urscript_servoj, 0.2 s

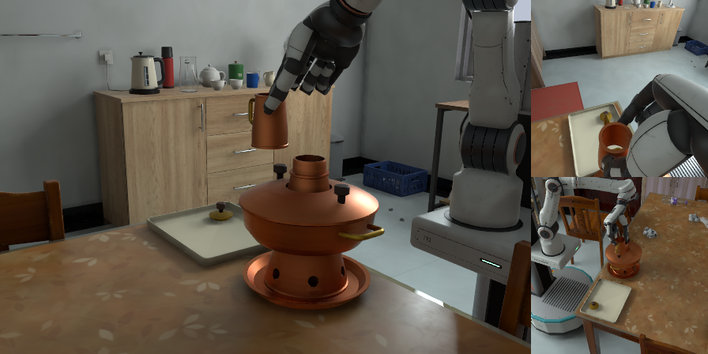R joints -13 13 82 -86 121 108, 618 -73 1069, 41 -31 -86, -60 -80 0, 29, tips 22 33 176, 21 102 178, 9 64 89, -15 61 80, -31 59 72. Torso joints 357. Base. Camera 1149 654 1181, -56 -79 -26, -82 58 1
servoj([-0.2310, 0.2326, 1.4287, -1.5045, 2.1135, 1.8882])
rq_move(201)
set_thumb([0.022, 0.033, 0.176])
set_index([0.021, 0.102, 0.178])
set_middle([0.009, 0.064, 0.089])
set_ring([-0.015, 0.061, 0.080])
set_little([-0.031, 0.059, 0.072])
set_torso([0.357])
set_base([0.000, 0.000, 0.0000])

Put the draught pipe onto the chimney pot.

servoj([-0.3182, 0.2483, 1.3773, -1.5742, 2.2545, 1.8374])
rq_move(230)
set_thumb([0.024, 0.062, 0.168])
set_index([0.025, 0.074, 0.170])
set_middle([0.009, 0.063, 0.089])
set_ring([-0.015, 0.061, 0.079])
set_little([-0.030, 0.059, 0.073])
